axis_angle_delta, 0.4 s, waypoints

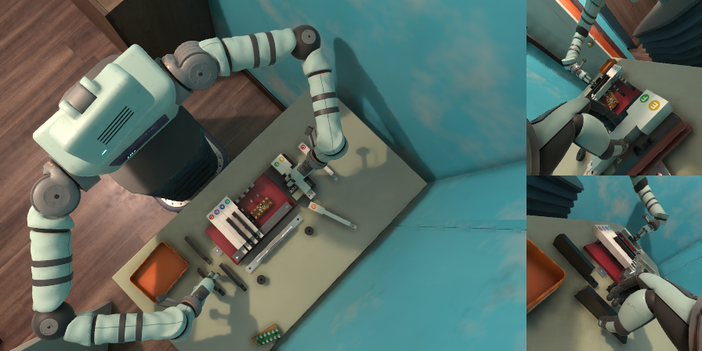R 522 -171 33, 0 5 -100, 0 100 5, 25, tips 12 21 104, 20 58 105, 6 58 106. L 479 254 58, 0 -10 -99, 0 99 -10, 21, tips 12 -23 104, 19 -56 105, 5 -56 105. Base. Camera 499 69 1208, -8 10 -99, 71 71 1

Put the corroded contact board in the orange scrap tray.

right position: -0.1 0.7 2.7; rotation: -0.01 0.02 -1.00 5.5; gripper: 2.5; thumb: 0.0 0.0 0.0; index: 0.0 -0.1 0.0; middle: -0.1 0.0 -0.1
left gripper: 0.6; thumb: 0.1 -1.5 -0.4; index: -0.1 0.6 -0.2; middle: -0.1 0.7 -0.2
base: 0.0 0.0 0.0
